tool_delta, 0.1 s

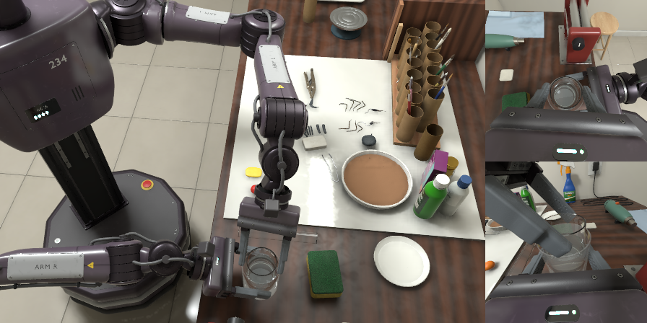R 33 861 347, 95 31 -5, -5 1 -100, 75. L 26 798 346, -15 77 -63, -97 0 22, 65. Camera 915, -1 80 59, 100 1 0

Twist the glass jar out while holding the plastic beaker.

R499499501500500500494 L499500500500500500492
